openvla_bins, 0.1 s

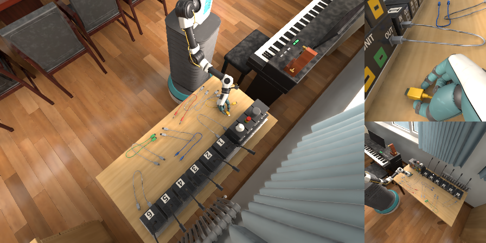R 328 -73 1291, 42 78 47, -80 56 -21, 11, tips 16 28 124, 15 65 126, 6 43 75, -10 40 66, -22 39 60. Base. Camera 1199, 0 -35 -94

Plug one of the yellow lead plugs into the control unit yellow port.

128 128 128 128 128 128 13 128 128 128 128 127 128 128 128 128 128 128 128 128 128 128 128 128 128
